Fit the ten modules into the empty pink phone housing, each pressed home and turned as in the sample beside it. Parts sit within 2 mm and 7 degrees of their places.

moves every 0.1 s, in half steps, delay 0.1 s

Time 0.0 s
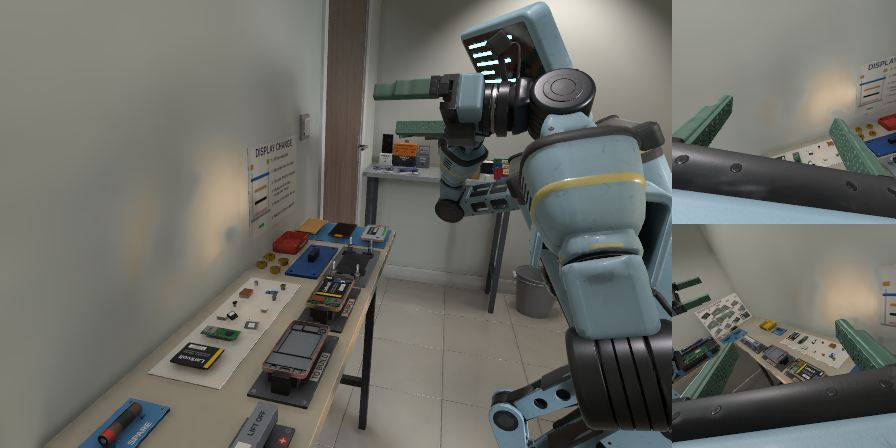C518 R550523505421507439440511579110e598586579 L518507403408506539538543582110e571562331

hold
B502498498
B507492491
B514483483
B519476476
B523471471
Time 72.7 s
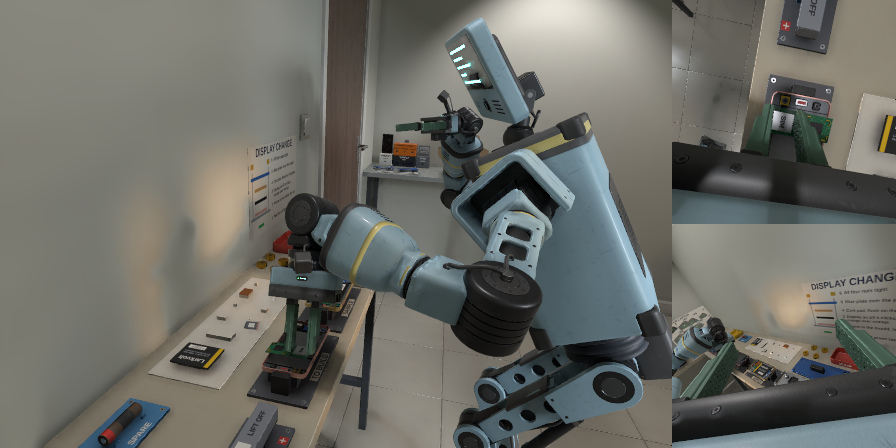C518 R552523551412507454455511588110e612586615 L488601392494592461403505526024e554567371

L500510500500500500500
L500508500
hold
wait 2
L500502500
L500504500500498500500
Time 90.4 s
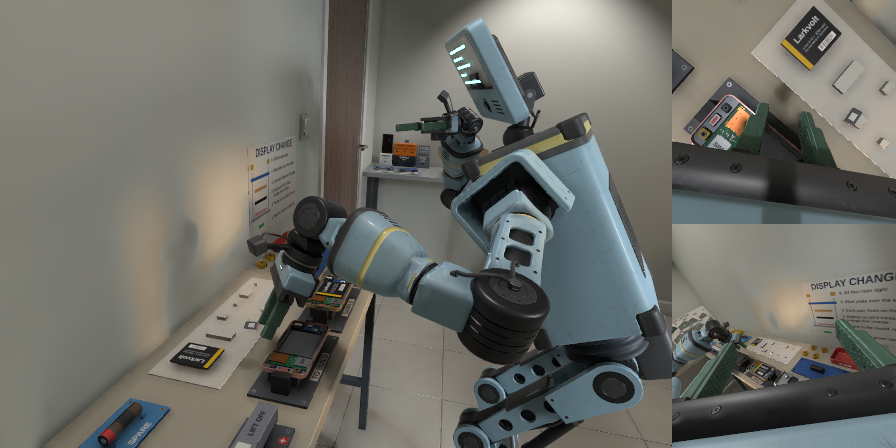C518 R552523551411507454455511589110e612585615 L470601410462591485464500593035e549564373

L478500542510440482500
L480500542512440484500
L480502542512440486500
L480502544514440488500e448456550
L480502544516440490500e454474548
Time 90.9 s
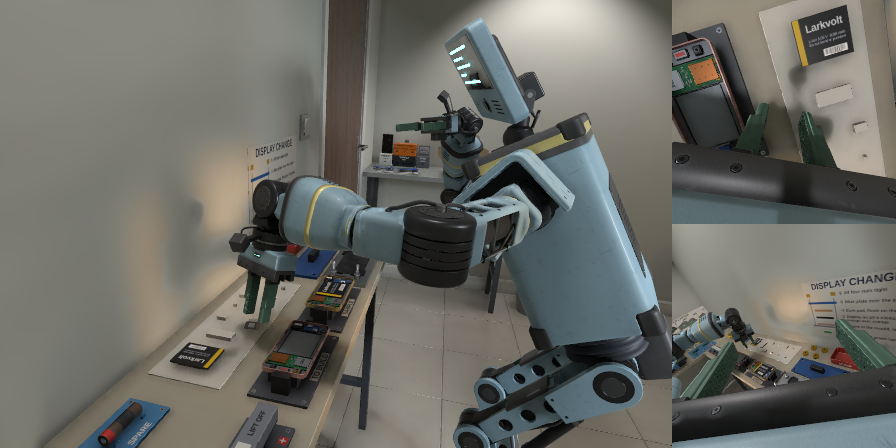C518 R552523551411507454455511589110e612586615 L465601420485597480423502564035e534548383

L482504542516440492500e464480542
L484508538516448494500
L486516532512460496500
L492530518508476498500
L498540506
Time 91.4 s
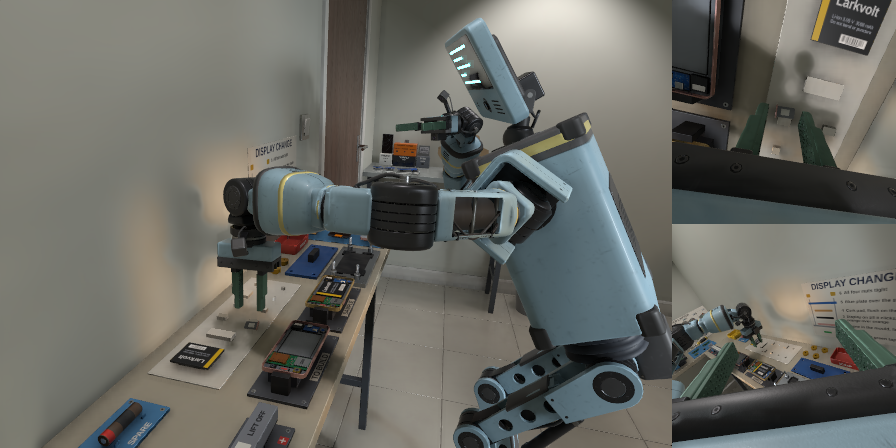C518 R552523551411507454455511588110e612586615 L460604431501600491402503518035e524543395

L500536498
L500522498
hold
L500502500
hold
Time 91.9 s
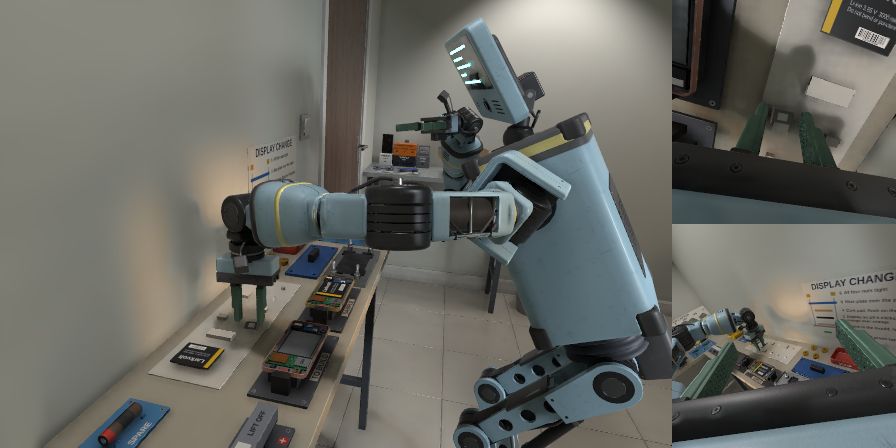C518 R552523551412507454455511588110e612586615 L460611431501600492401502517035e524544395

hold
L500502500
L500504502
L500510502500498500500
L500514502
L500516500
L500514500
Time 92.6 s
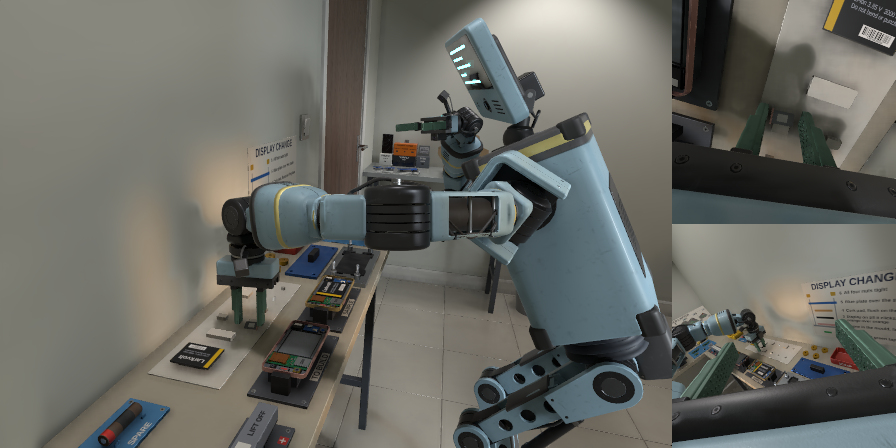C518 R552523551412507454455511588110e612586615 L460612432501600492401502516035e523545395

L500510500
L500506500
hold
hold
hold
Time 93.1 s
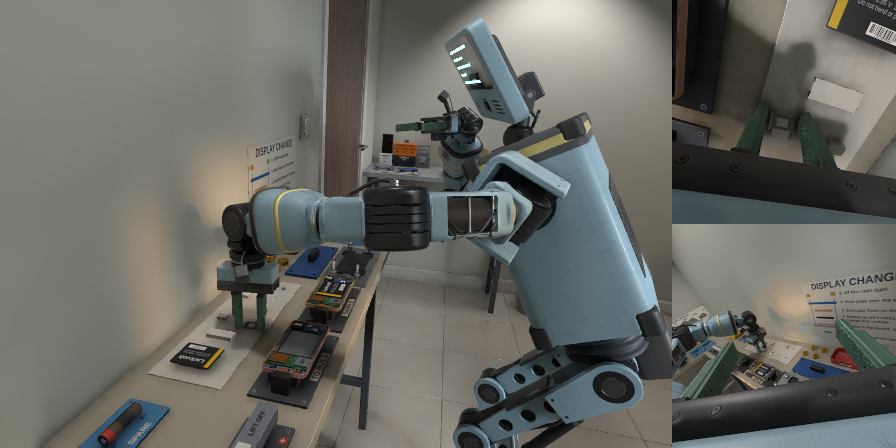C518 R552523551412507454455511588110e612586615 L460615432501600492401502516035e523545395

L500500500500500502490
hold
hold
hold
L500494500
L500484500500500498497
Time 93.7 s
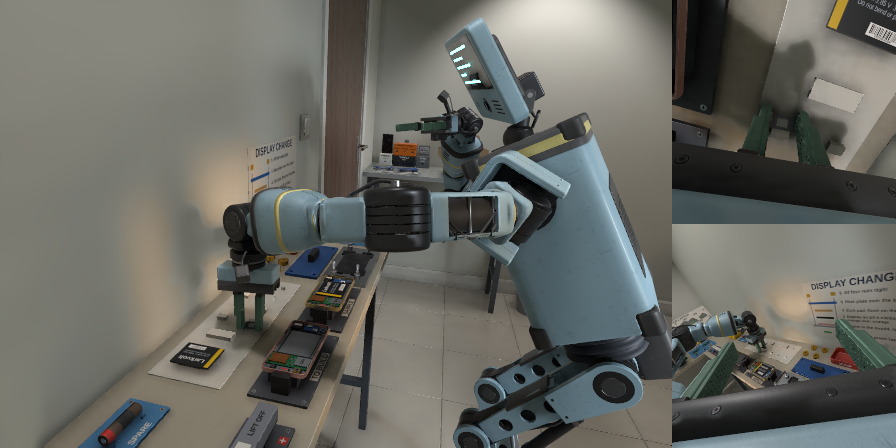C518 R552523551412507454455511588110e612586615 L460615432500600492401501516027e523545395

L500476500498502500497
L500472500496504502500
L500476494490512502500
L500486488478526506500
L502494484470536510500
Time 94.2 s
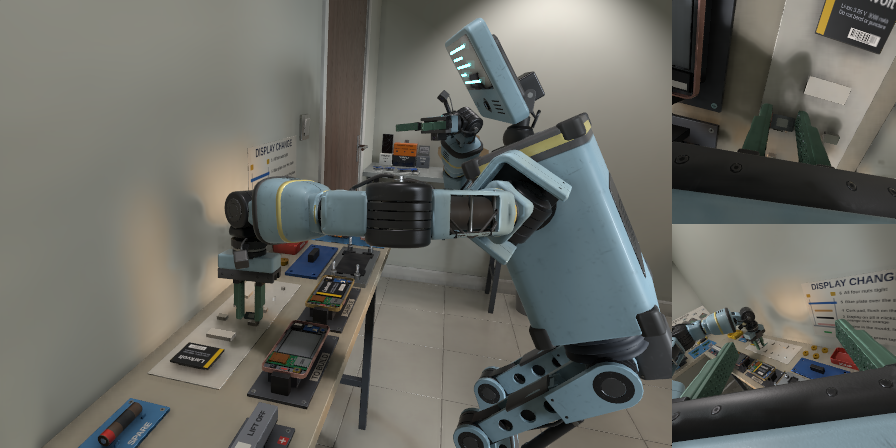C518 R552523551412507454455511588110e612586615 L460609430497598483403501526027e524543395

L502498484468542512500e506502492
L502498484468544516500e510508486
L504498484468544520500e516512478
L504498484472540520500e520514474
L502498486476536520500e522518472
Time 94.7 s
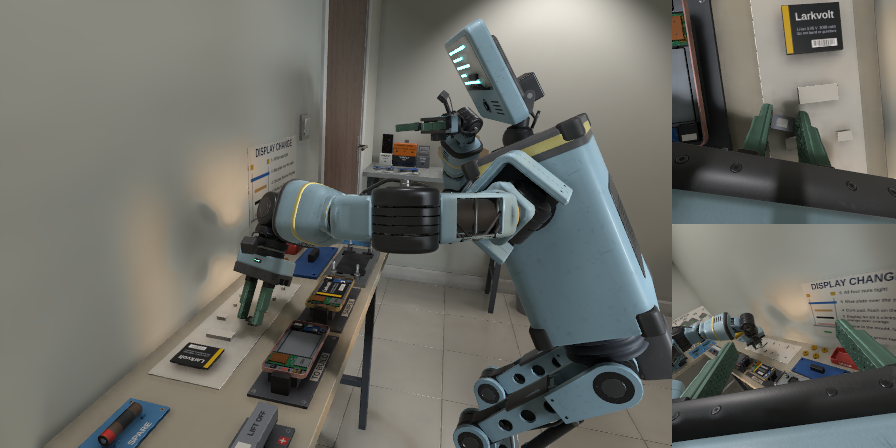C518 R552523551412507454455512588110e612586615 L461608427473589463419500558027e526544392

L502500492484526514500
L502500496492512508500
L500508498
L500522498500500500500
L500528500
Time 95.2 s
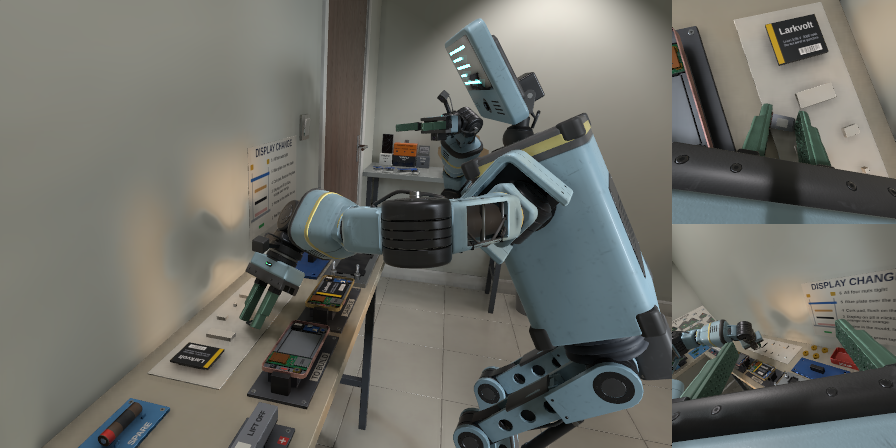C518 R552523551412507454455512588110e612586615 L461609425459582459428499570027e529547387

L500522500
L500514500
hold
hold
hold
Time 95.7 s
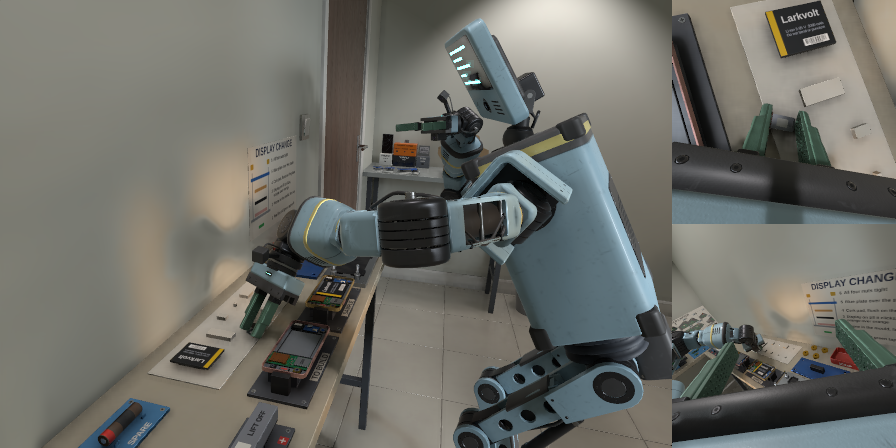C518 R552523551412507454455511588110e612586615 L461613425459582459428499570027e529548388

hold
L500502500
L500504500
L498506500
hold
L500502502
hold
